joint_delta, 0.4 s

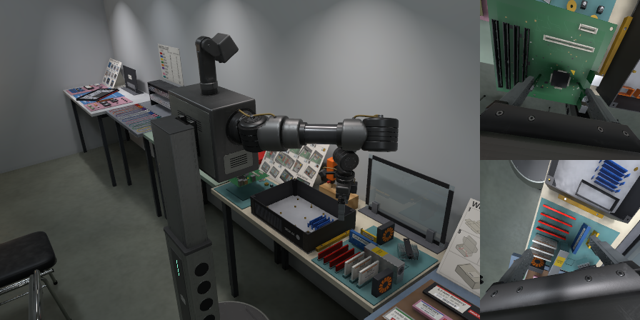R joints 100 58 -122 130 -68 -11 -149, 373 -366 232, 0 0 -100, 79 61 0, 110. L joints 66 49 -93 132 -84 -26 172, 331 295 157, -1 -1 -100, 2 -100 1, 98. Torso joints 878. Base. Camera -601 -1277 1054, 46 78 -42, 84 -53 -7

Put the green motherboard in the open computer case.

R500500500502500498502500 L497501505503495497503490 B500500500
